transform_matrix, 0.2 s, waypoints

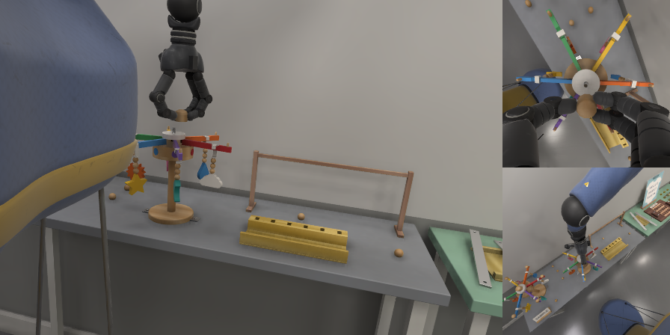R 649 -16 267, 0 0 -100, 86 -51 0, 22, tips 0 -25 159, 15 20 160, -15 20 160. Base. Camera -210 -390 404, 94 20 -26, 23 -97 9
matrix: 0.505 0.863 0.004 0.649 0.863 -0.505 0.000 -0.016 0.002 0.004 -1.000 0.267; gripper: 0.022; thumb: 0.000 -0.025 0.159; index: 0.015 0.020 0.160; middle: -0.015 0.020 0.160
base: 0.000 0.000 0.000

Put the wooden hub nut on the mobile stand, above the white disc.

matrix: 0.466 0.885 0.004 0.647 0.885 -0.466 0.001 -0.012 0.003 0.003 -1.000 0.263; gripper: 0.007; thumb: 0.000 -0.022 0.158; index: 0.015 0.017 0.158; middle: -0.015 0.018 0.159
base: 0.000 0.000 0.001
